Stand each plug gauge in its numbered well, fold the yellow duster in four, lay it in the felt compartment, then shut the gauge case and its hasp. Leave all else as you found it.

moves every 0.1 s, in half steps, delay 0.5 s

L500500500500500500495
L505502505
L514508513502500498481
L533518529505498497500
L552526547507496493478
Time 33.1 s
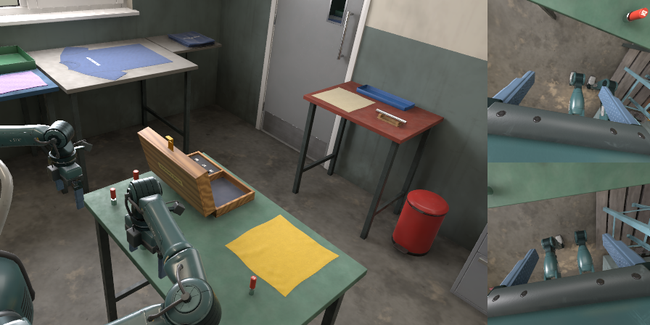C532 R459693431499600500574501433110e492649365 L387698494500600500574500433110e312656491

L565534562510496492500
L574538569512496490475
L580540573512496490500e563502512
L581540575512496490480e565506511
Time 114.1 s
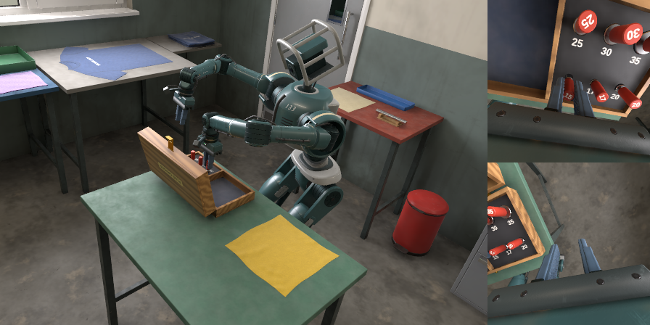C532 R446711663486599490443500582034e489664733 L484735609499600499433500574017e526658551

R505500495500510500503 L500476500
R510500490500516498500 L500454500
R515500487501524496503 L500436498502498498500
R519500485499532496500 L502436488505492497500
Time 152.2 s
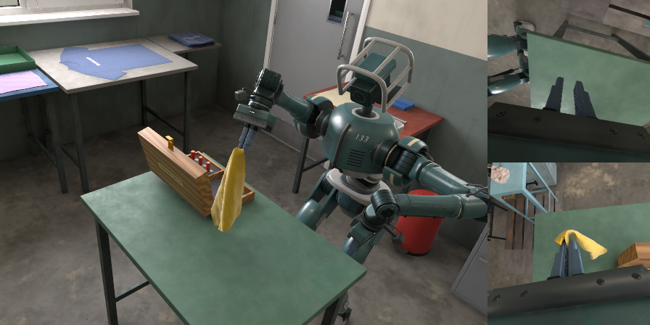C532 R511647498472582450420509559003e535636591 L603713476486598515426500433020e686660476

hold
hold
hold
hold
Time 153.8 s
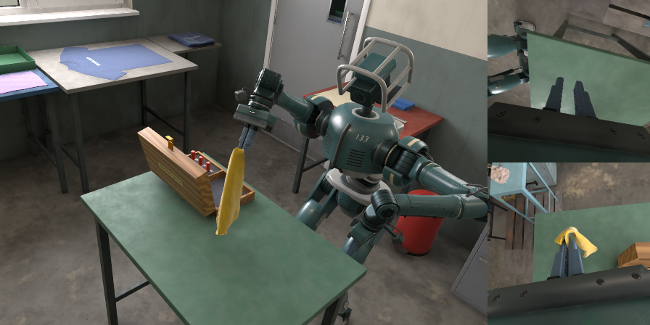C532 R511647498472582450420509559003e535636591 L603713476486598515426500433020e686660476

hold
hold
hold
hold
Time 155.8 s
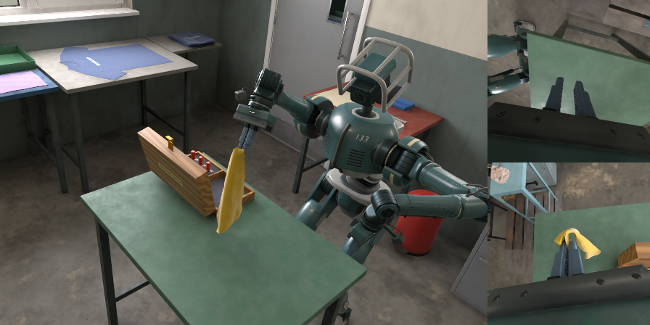C532 R511647498472582450420509559003e535636591 L603713476486598515426500433020e686660476

hold
hold
hold
hold
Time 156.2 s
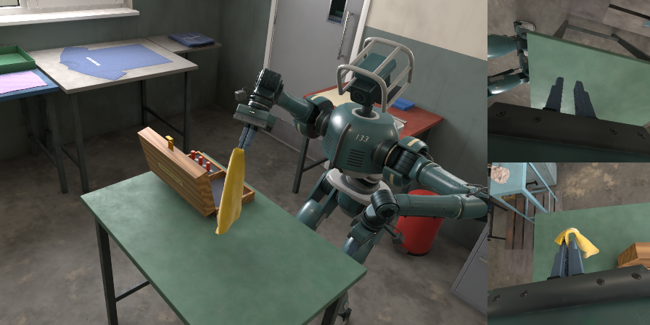C532 R511647498472582450420509559003e535636591 L603713476486598515426500433020e686660476

hold
hold
hold
hold
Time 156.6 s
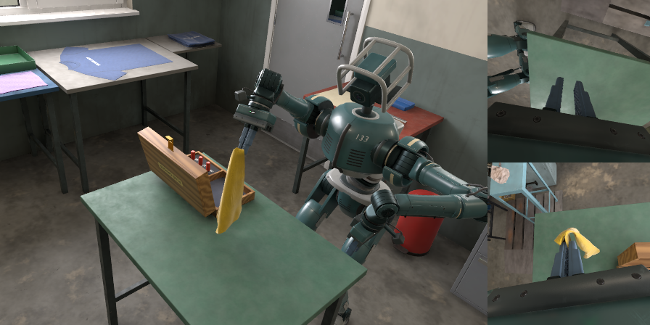C532 R511647498472582450420509559003e535636591 L603713476486598515426500433020e686660476

hold
hold
hold
hold
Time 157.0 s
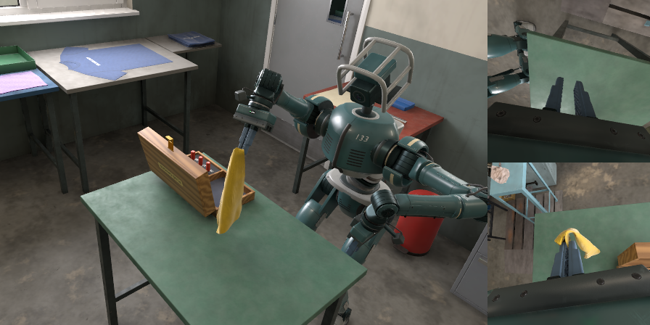C532 R511647498472582450420509559003e535636591 L603713476486598515426500433020e686660476

hold
hold
hold
hold
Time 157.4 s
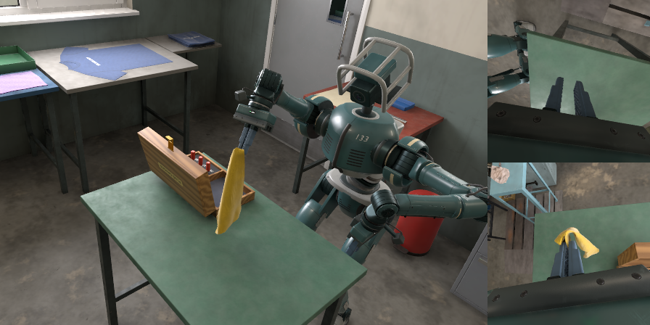C532 R511647498472582450420509559003e535636591 L603713476486598515426500433020e686660476

hold
hold
hold
hold
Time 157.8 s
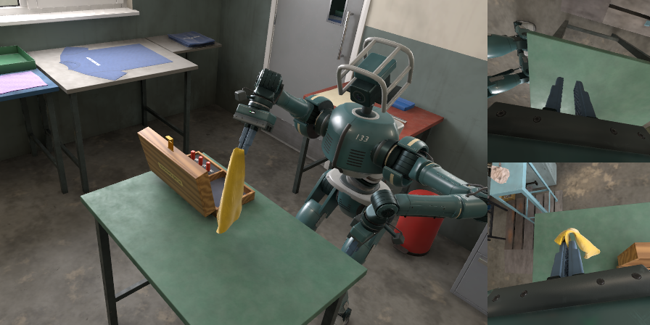C532 R511647498472582450420509559003e535636591 L603713476486598515426500433020e686660476

hold
hold
hold
hold
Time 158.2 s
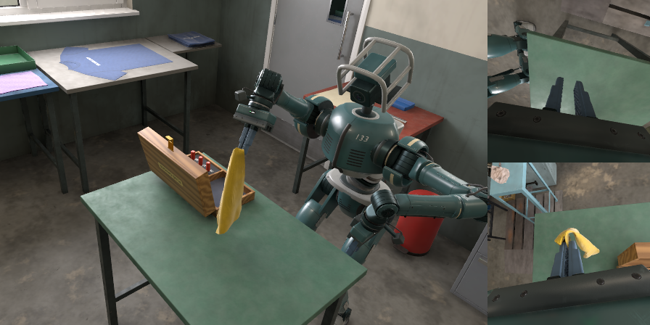C532 R511647498472582450420509559003e535636591 L603713476486598515426500433020e686660476

hold
hold
hold
hold
hold
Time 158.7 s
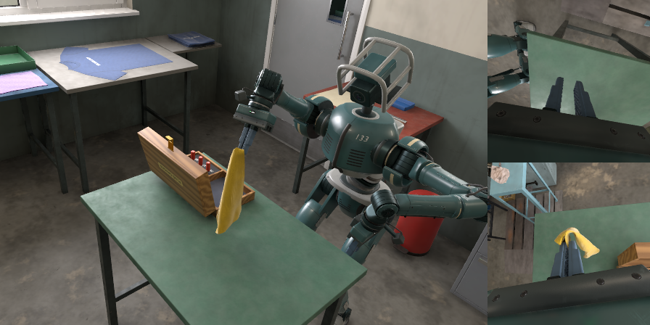C532 R511647498472582450420509559003e535636591 L603713476486598515426500433020e686660476

hold
hold
hold
hold
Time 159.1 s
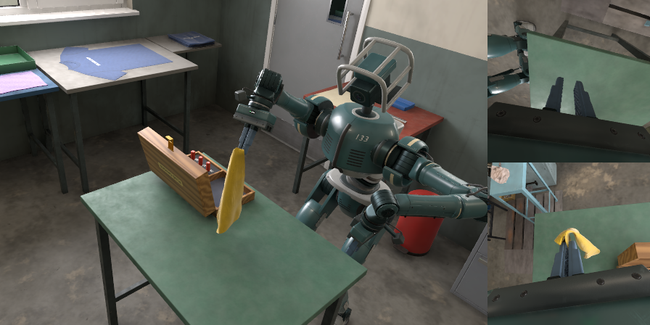C532 R511647498472582450420509559003e535636591 L603713476486598515426500433020e686660476

hold
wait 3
L495498503498504502500
L489496506494508501505
L477492512485514501500
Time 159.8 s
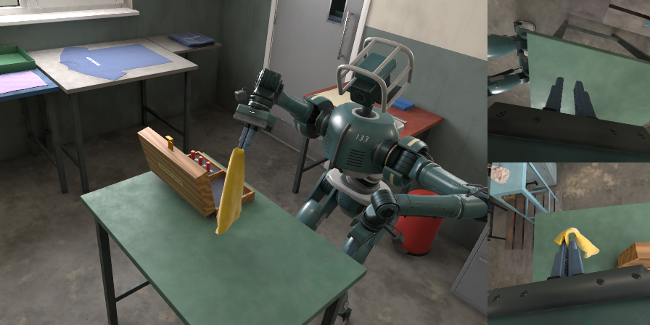C532 R511647498472582450420509559003e535636591 L603713476486598515426500433020e686660476

L470488517480520500505
L463484521475524501500
L459484523473526501505
L457484524471526501500e453466501
L457482524471526501504e452462505
R500500500 L457482522471526501500
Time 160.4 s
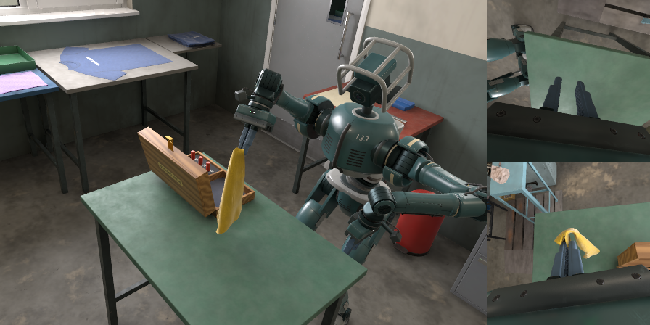C532 R511647498472582450420509559003e535636591 L601713477486598511423496437025e683659476

L457482524473528501504
L457482524473528503500
L457482524473528503505
L457482524471526501500
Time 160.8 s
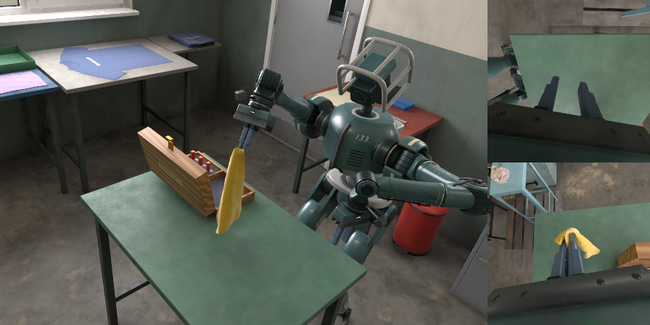C532 R511647498472582450420509559003e535636591 L592709482486599494412485454034e674653475

L455480524471526501503
L453480523471528501500
L453482523473528503500
L451482521473526503500e453474523
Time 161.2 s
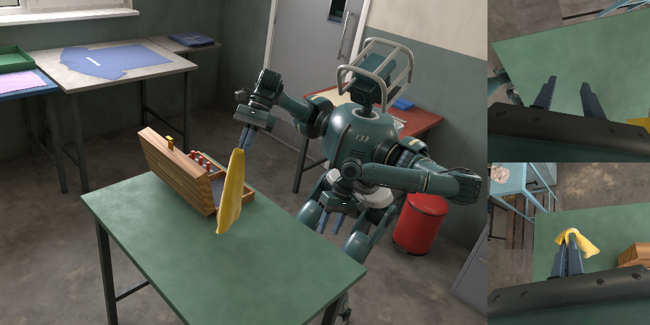C532 R511647498472582450420509559003e535636591 L583705487483596477406477476042e664647477

L449482521471526501500
L445484520471526501500
L444486518473528501500
L440488515473528501500
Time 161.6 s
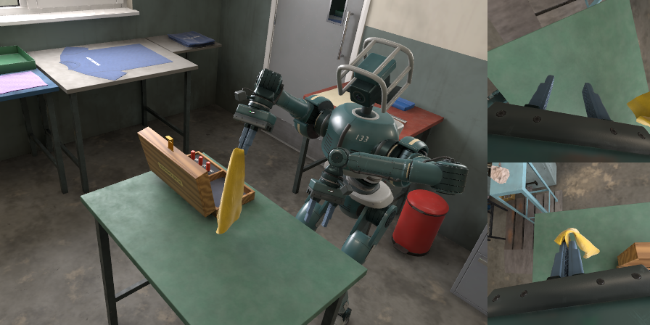C532 R511647498472582450420509559003e535636591 L573701492476589461403475501050e653642480

L438488514471526501500
L434488514471526502500
L430490513473528503500
L427492510473528501500
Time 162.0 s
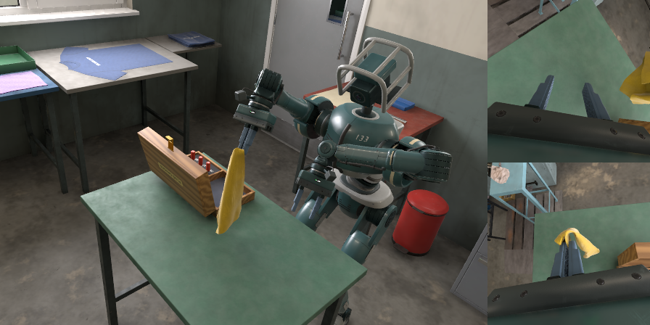C532 R511647498472582450420509559003e535636591 L562698497467580449406476525050e643637485

L425492508473526501500
L427492506473526501500e460500529
L434494505477524502500
L452496505483516503500
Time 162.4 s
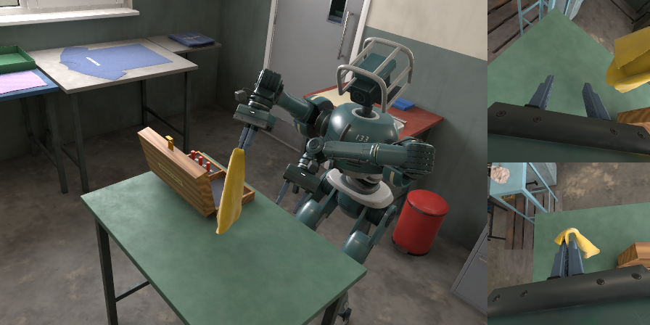C532 R511647498472582450420509559003e535636591 L549695500455568442413484547050e633635490

L471500502489510502500
L487500502
L496498499
L500500500500500500500
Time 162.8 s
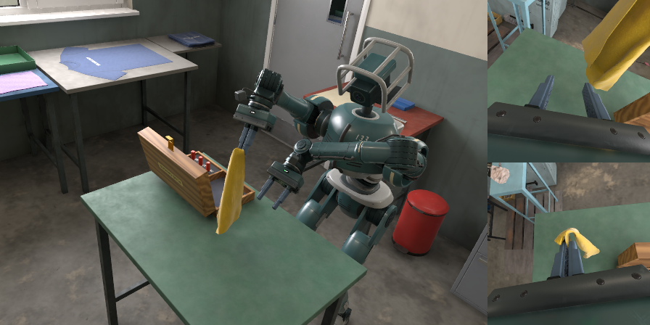C532 R511647498472582450420509559003e535636591 L533694502443556440425494565050e623635496

L500500500
L498500500500500500494
L491502494500498500500
L482504488500496500487
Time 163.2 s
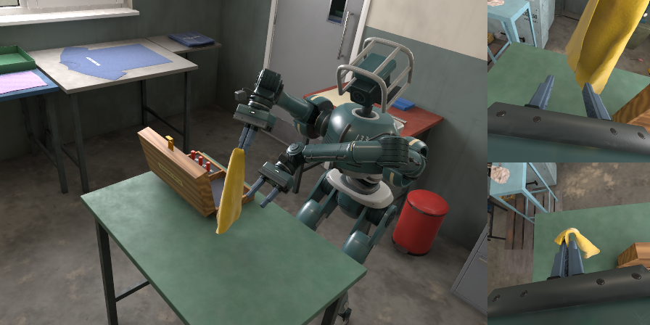C532 R511647498472582450420509559003e535636591 L526693503438550440431500572050e619636499

L471506482500494500500
L464506477500494500500
L467508473500494500500
L471508472
L473510472
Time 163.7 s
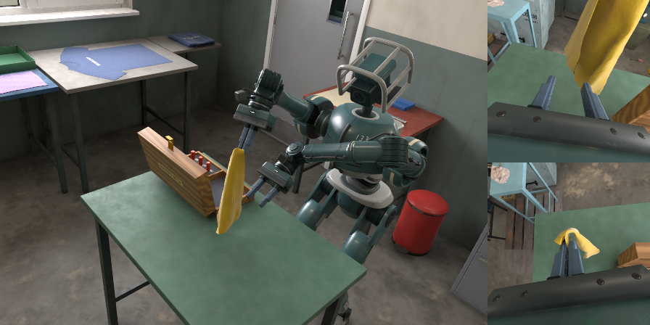C532 R511647498472582450420509559003e535636591 L525693502438550440430500572044e619637499

L474508475
L478506477
L483504482
L490502490
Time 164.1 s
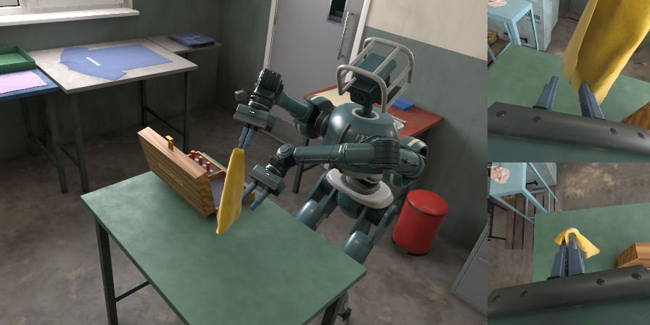C532 R511647498472582450420509559003e535636591 L518694497441550437427500568036e614640501

hold
L500500500
L500500500500500500464
hold
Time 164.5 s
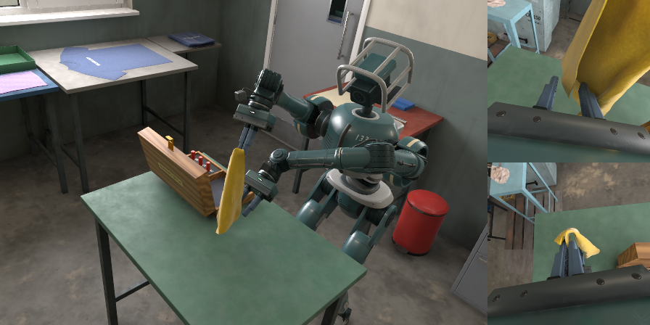C532 R511647498472582450420509559003e535636591 L514696493441550437427500568036e612644501

hold
hold
hold
hold
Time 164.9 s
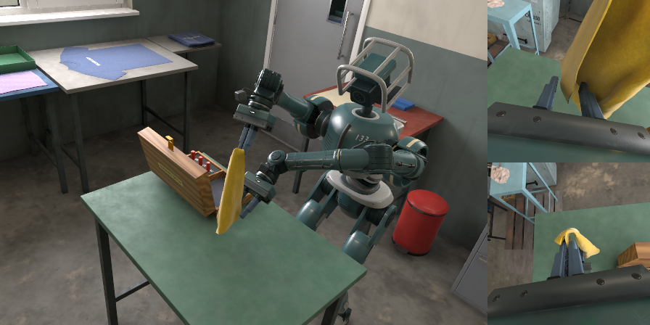C532 R511647498472582450420509559003e535636591 L512697491441550437427500568036e611644501

hold
hold
hold
hold
